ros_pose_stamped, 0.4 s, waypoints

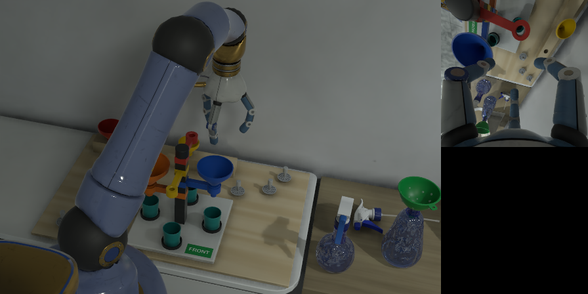R 535 -111 245, -1 -1 -100, 98 -18 -1, 75, tips 0 -45 146, 40 23 147, -40 23 147. Base. Camera -650 -339 1140, 77 15 -62, 23 -97 5
pose: {position: {x: 0.5353, y: -0.1108, z: 0.2446}, orientation: {x: -0.768, y: -0.641, z: 0.006, w: 0.001}}
gripper: {position: 0.0753}
thumb: {thumb_x: 0.0000, thumb_y: -0.0454, thumb_z: 0.1464}
index: {index_x: 0.0397, index_y: 0.0229, index_z: 0.1467}
middle: {middle_x: -0.0397, middle_y: 0.0229, middle_z: 0.1467}
base: {forward: 0.0000, left: 0.0000, turn_left: 0.000}

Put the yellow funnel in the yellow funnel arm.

pose: {position: {x: 0.6258, y: -0.0634, z: 0.1908}, orientation: {x: -0.765, y: -0.644, z: 0.002, w: -0.001}}
gripper: {position: 0.0637}
thumb: {thumb_x: 0.0000, thumb_y: -0.0418, thumb_z: 0.1465}
index: {index_x: 0.0355, index_y: 0.0207, index_z: 0.1467}
middle: {middle_x: -0.0355, middle_y: 0.0207, middle_z: 0.1468}
